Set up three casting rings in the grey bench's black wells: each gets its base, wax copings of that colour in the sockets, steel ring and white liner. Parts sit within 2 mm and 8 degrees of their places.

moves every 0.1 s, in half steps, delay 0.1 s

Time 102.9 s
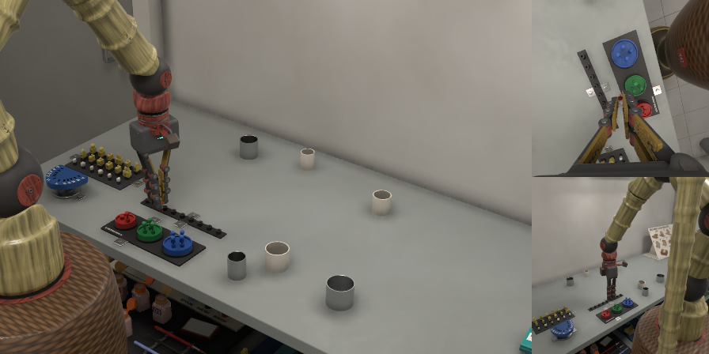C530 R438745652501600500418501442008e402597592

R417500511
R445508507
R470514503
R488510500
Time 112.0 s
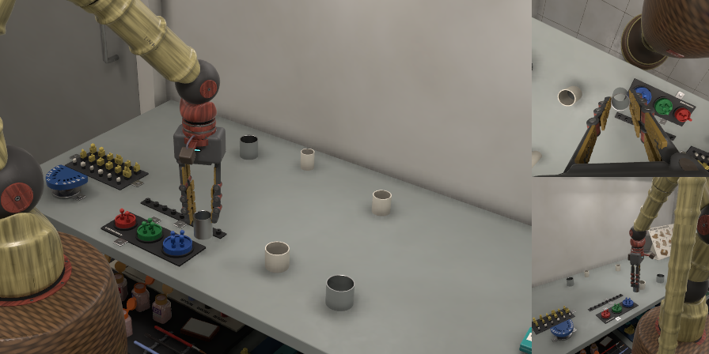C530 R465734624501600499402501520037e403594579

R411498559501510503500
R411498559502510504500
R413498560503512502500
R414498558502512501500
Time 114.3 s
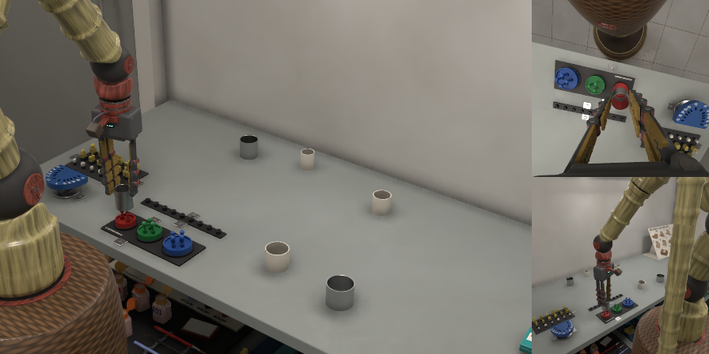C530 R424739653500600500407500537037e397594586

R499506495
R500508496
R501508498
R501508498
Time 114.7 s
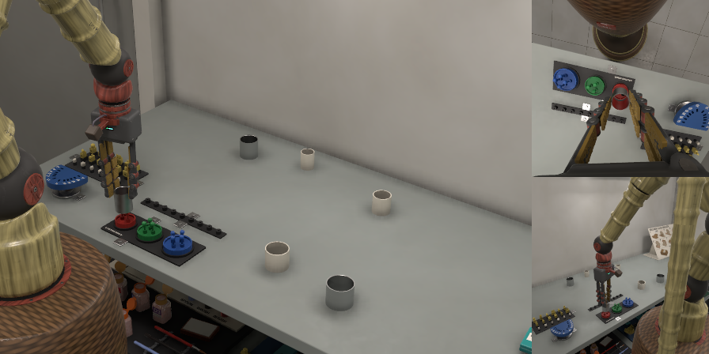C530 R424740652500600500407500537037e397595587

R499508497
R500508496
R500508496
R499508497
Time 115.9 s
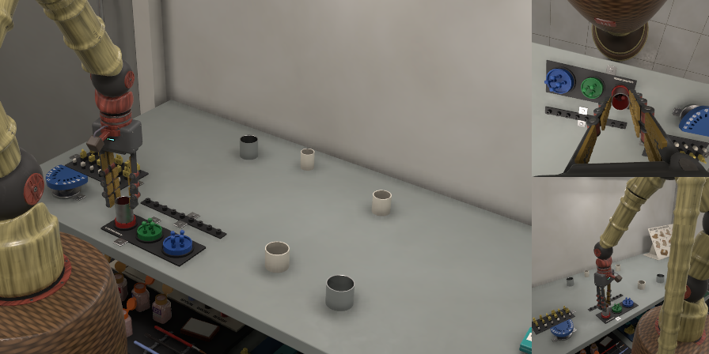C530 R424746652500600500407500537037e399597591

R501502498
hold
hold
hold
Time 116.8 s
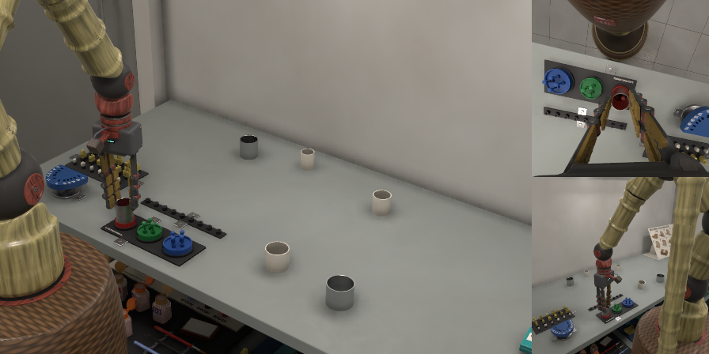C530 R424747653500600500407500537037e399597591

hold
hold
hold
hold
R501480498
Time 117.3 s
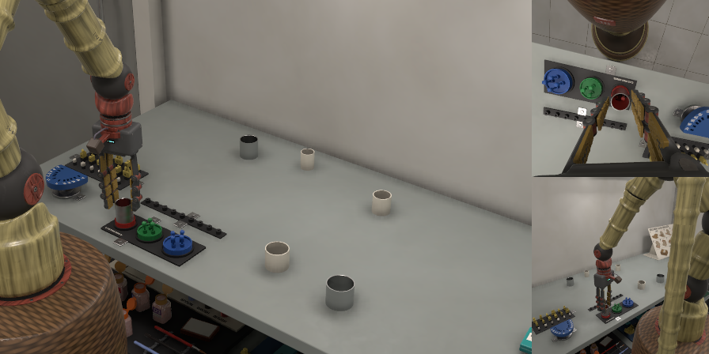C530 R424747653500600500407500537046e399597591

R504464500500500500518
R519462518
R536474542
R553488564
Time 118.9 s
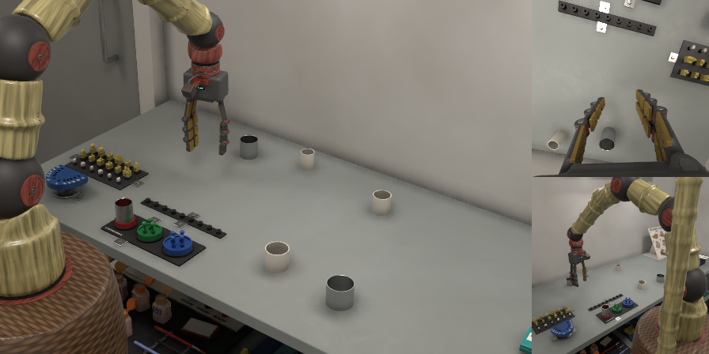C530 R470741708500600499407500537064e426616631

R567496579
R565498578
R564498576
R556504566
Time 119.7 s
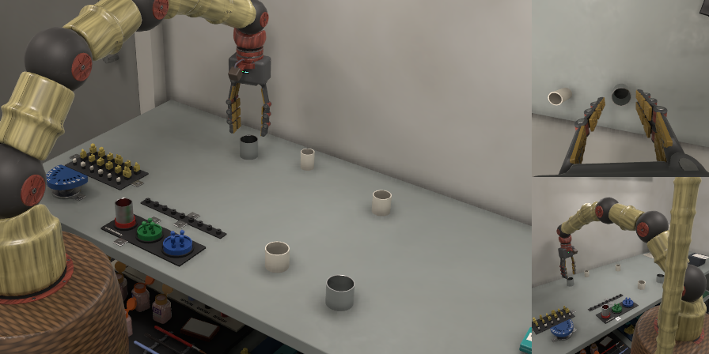C530 R490744733500600499407500537064e439637648

hold
hold
hold
R501500498
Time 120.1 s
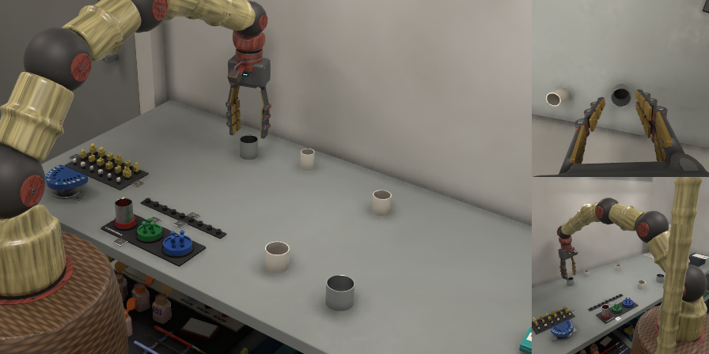C530 R490745733500600500407500537064e439638648

hold
R500500496
R498506496
R498514496
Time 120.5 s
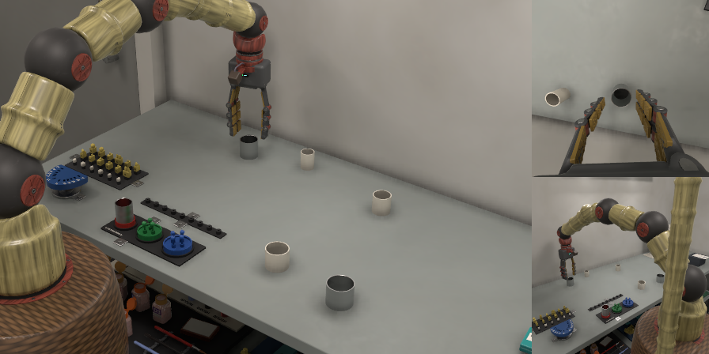C530 R490746733500600500407500537064e439638648

R498520496
R499518497
R499514497
R499506497
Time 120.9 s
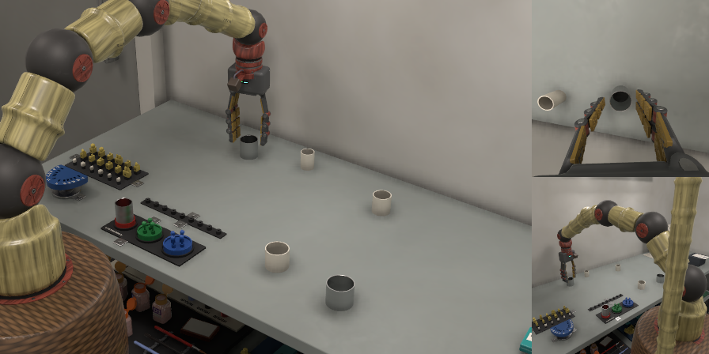C530 R490751733500600500407500537064e439640649

R500500496
hold
R502496497500500500474
hold
R499496497
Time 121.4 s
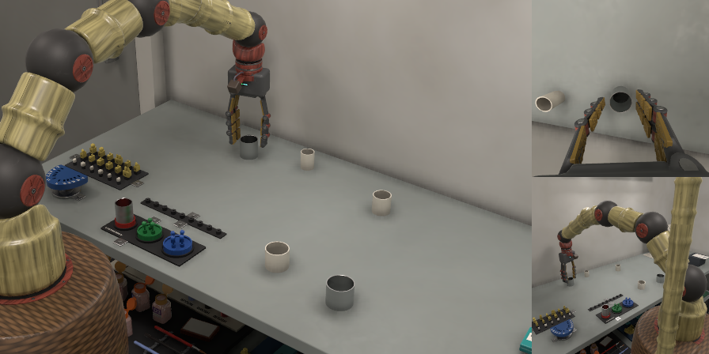C530 R490751733500600500407500537064e439641650

hold
hold
hold
hold
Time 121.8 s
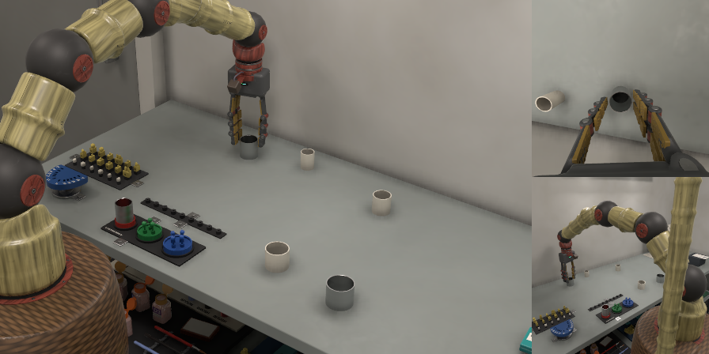C530 R490751733500600500407500537049e439641650

hold
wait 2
R501496498500500500504
R501494498
R499484497
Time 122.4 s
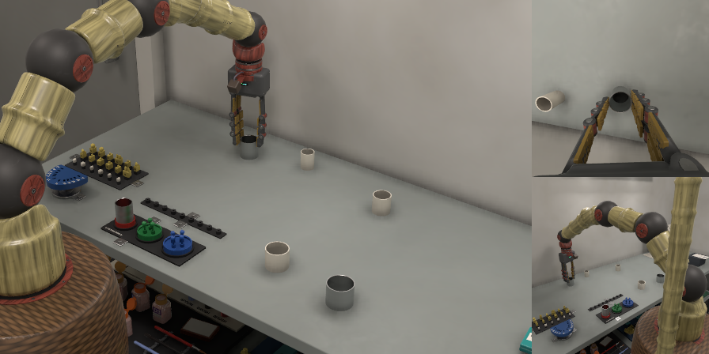C530 R490751733500600500407500537045e439641650

R499470495
R495448485
R489430472
R473428447
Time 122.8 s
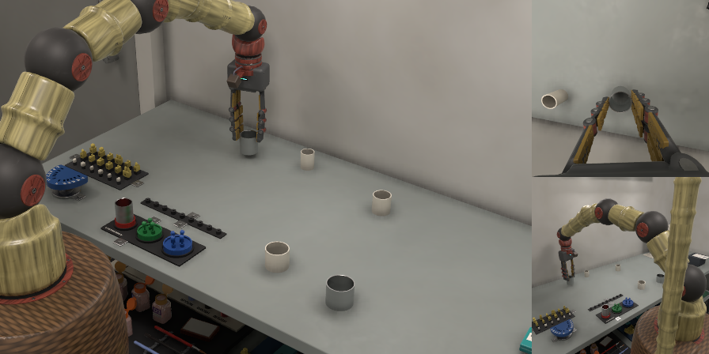C530 R489746732500600500407500537045e438637648

R457440423
R449460407
R447474401
R445488400
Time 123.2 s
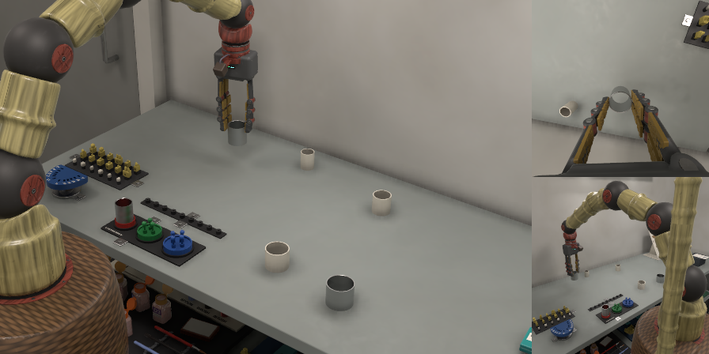C530 R480734716501600501407501537045e429617632

R445494400
R445498400
R446496398
R445496397
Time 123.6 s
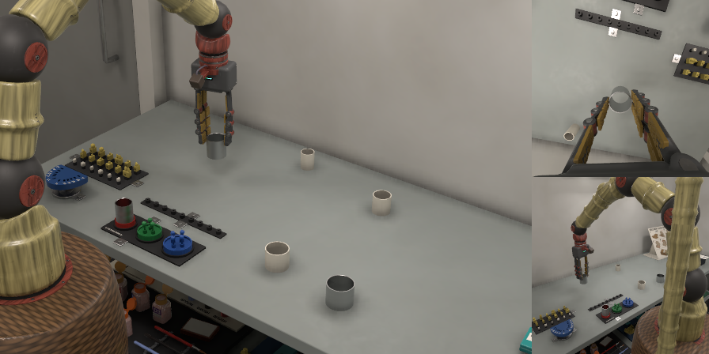C530 R469733695501600501407501537045e421606618

R445496397
R444498399
R445496400
R446496398
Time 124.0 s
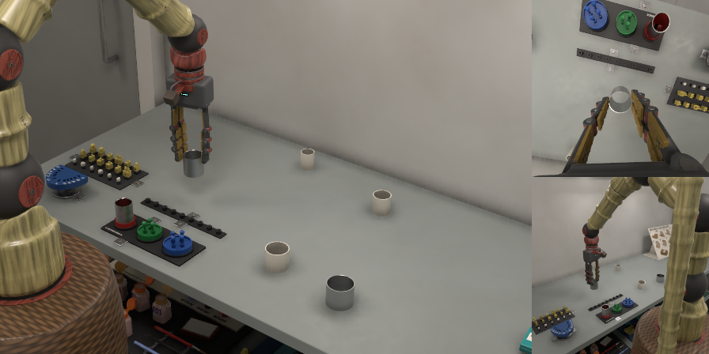C530 R458733677501600501407501537045e414599606

R446496398
R445498400
R449498402
R454506412
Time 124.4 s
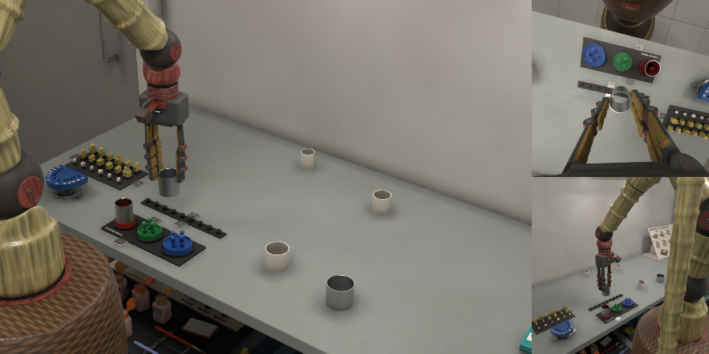C530 R445733654501600501407501537045e402593587

R461514428
R476522458
R492524482499500502500
R500516496
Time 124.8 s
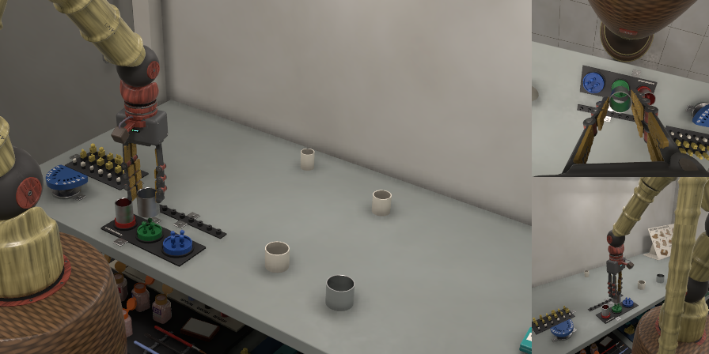C530 R438737642501600500407500537045e399593582

hold
hold
hold
hold
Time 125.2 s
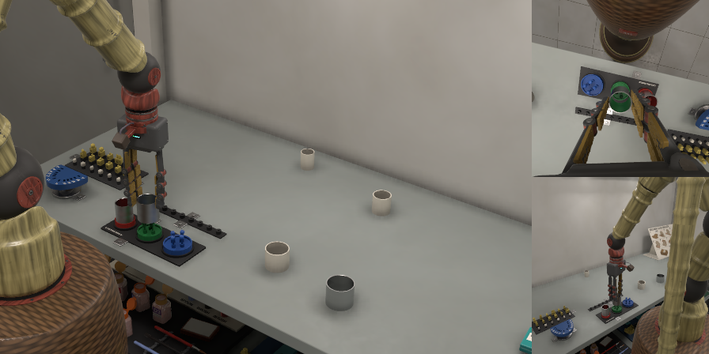C530 R439739642500600500407500537045e399593583

hold
R501500498
R502502497
R502504497
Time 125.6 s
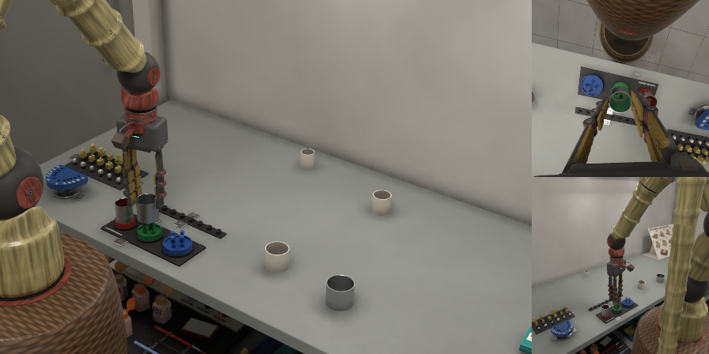C530 R439739642500600500407500537045e400593583

R501506498
R501508498
R499510497
R500508496
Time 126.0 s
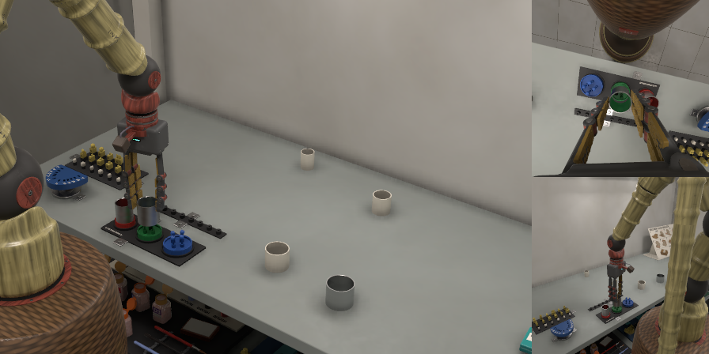C530 R439741642500600500407500537045e400593584

R500508496
R499508497
R499510497
R501510498
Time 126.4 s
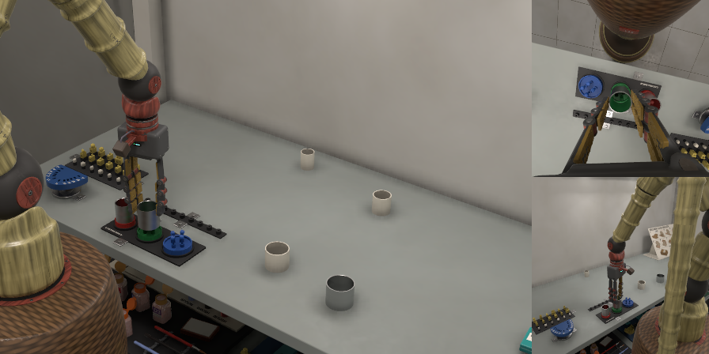C530 R439744641500600500407500537045e402595586

R501508498
R501504498
R499502497
R499500497
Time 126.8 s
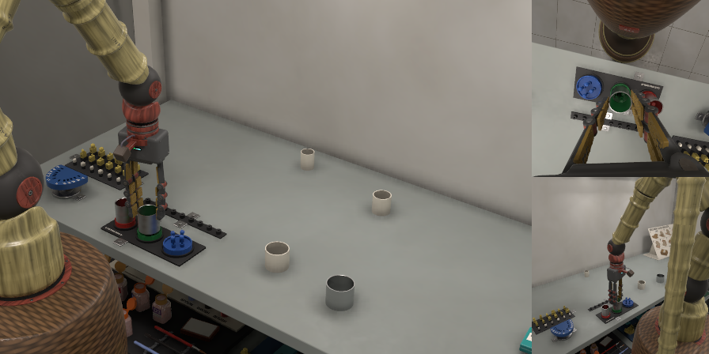C530 R439746642500600500407500537045e403595587

R499502497
R501504498
R501504498
hold
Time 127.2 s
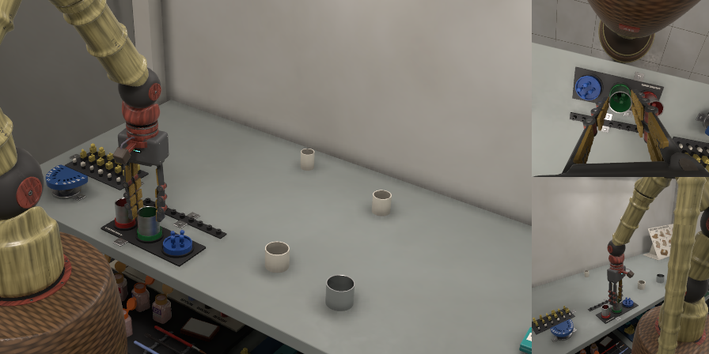C530 R439747642500600500407500537045e403596588

R499498497
hold
hold
hold
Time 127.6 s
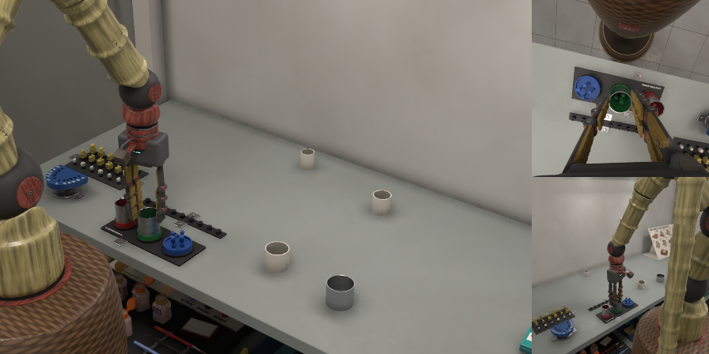C530 R439748642500600500407500537045e403596588

hold
hold
hold
hold
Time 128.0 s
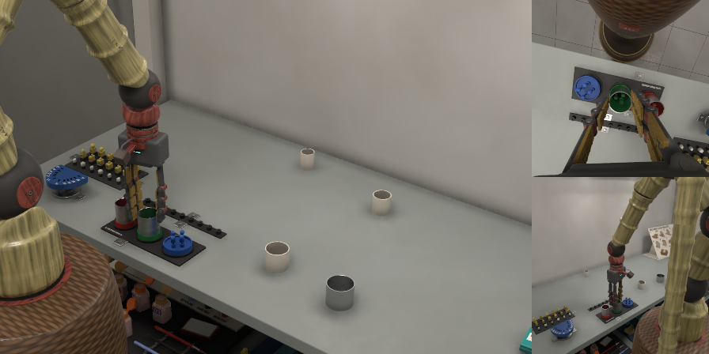C530 R439748642500600500407500537045e403596588

R500498496500500500510
R500498496500500500509
hold
R501496498
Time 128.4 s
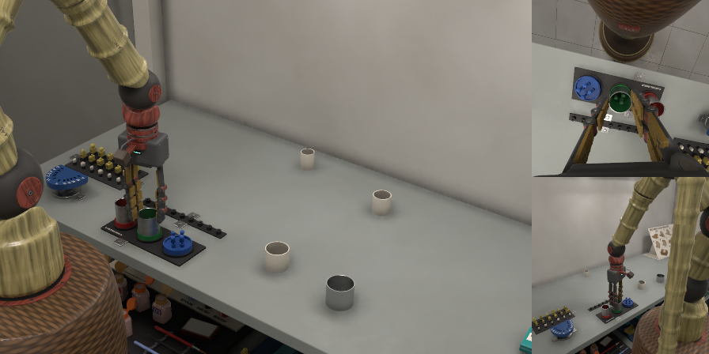C530 R439748641500600500407500537045e403596588

hold
hold
hold
hold
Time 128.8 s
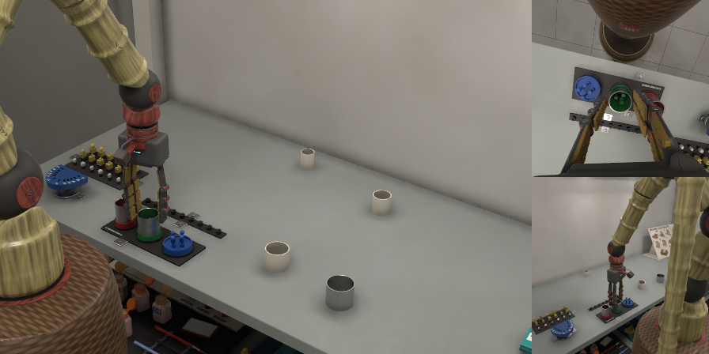C530 R439748642500600500407500537054e403596588

R499480497
R505464496500500500518
R526462483
R553472466
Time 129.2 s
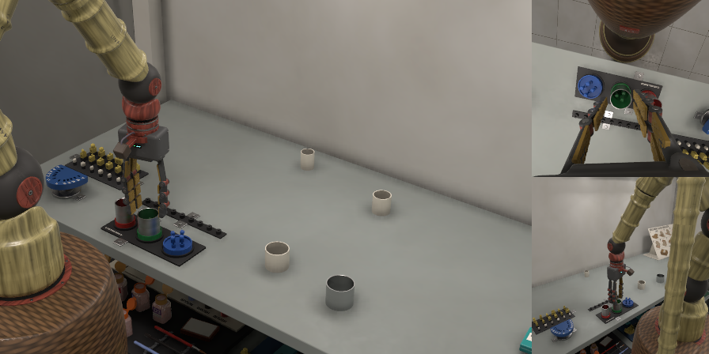C530 R439743641500600500407500537054e402594586

R579486454
R594494447
R599498443500500500500
R599498443
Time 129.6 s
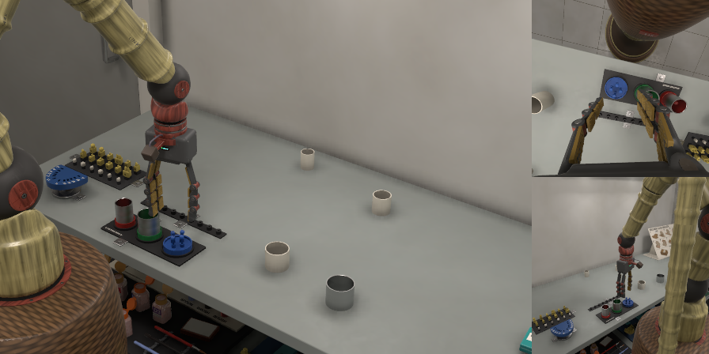C530 R459741630499600500407499537072e407594584

R598498442
R600498441
R600498441
R599498443
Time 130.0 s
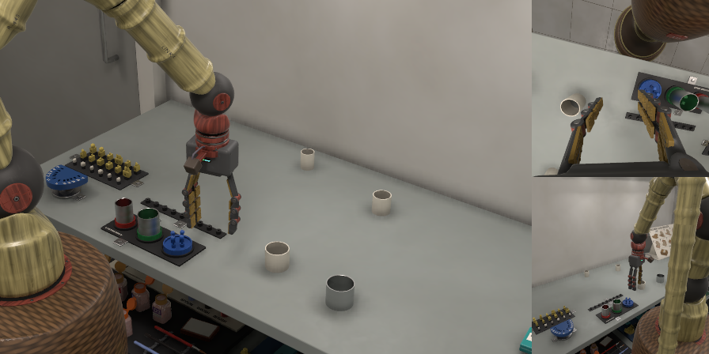C530 R479741618499600501407499537072e417596583

R599498443
R599498443
R598498442
R599498443
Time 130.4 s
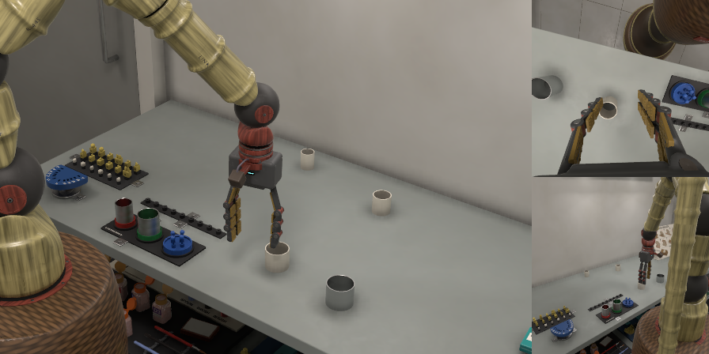C530 R500741607499600500407499537072e430599582

R599498443
R598498444499500497500
R596498443
R595498445
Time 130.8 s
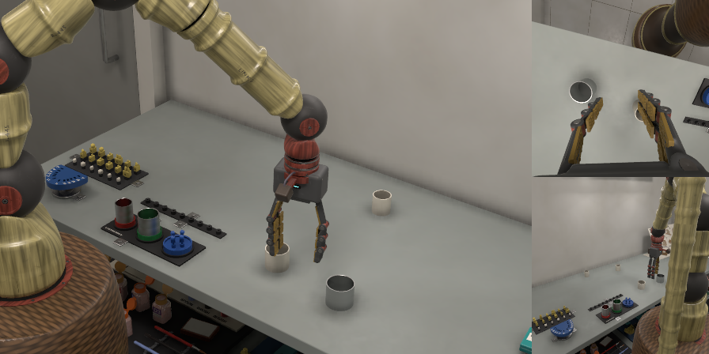C530 R518741596499600501407499537072e440603580

R585504451
R571510459
R540520475
R516522489
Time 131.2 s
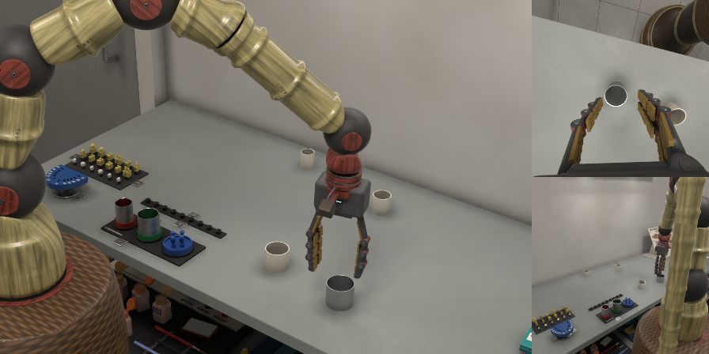C530 R536744586499600500407499537072e454610576

R499514497
hold
hold
hold
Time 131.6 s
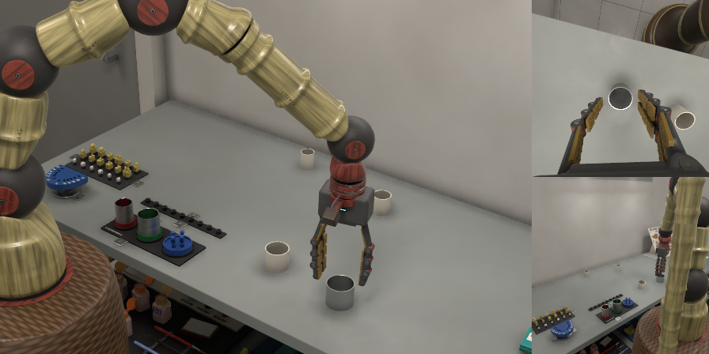C530 R536746586500600500407500537072e455611576

hold
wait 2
R495496501
hold
hold
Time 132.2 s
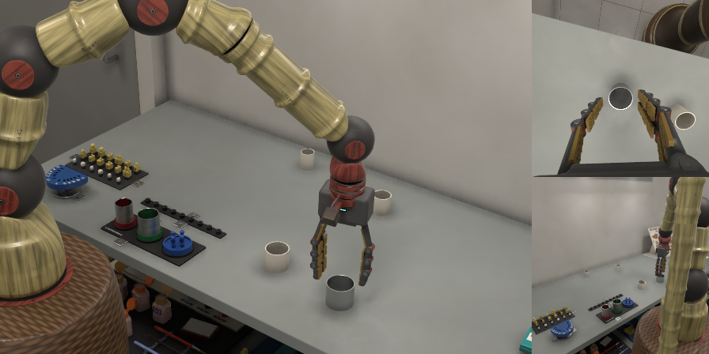C530 R536746586500600500407500537072e454611576

hold
R498504499
R498510499
R498516499
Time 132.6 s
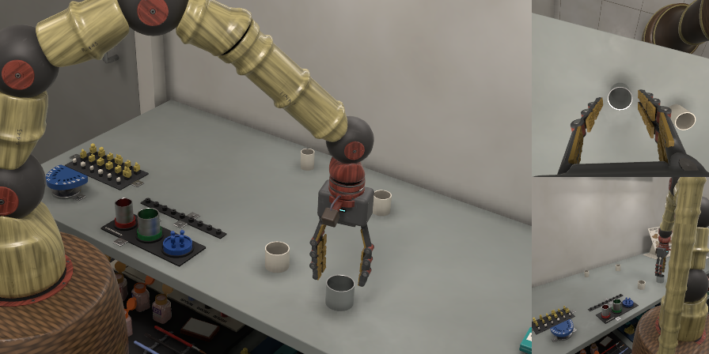C530 R536747586500600500407500537072e455612576

R498516499
R497514498
R497510498
hold
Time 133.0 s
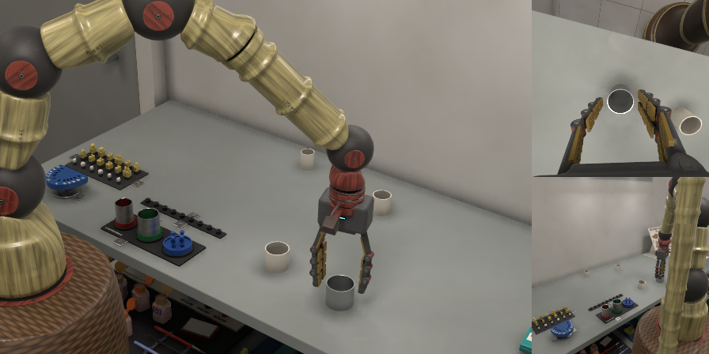C530 R536750586500600500407500537072e457613576

R497498501
R497496501500500500474
hold
hold
hold
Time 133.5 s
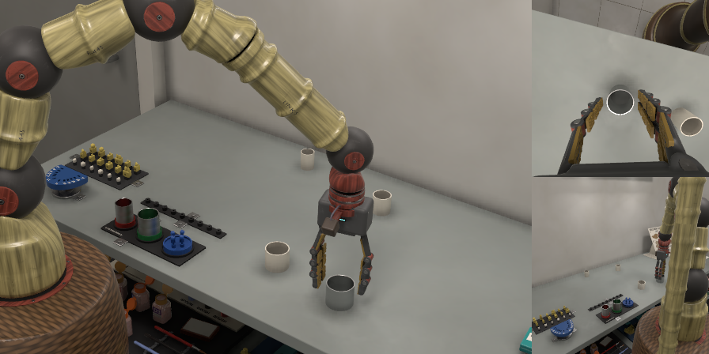C530 R536751586500600500407500537071e457614576

hold
hold
hold
hold
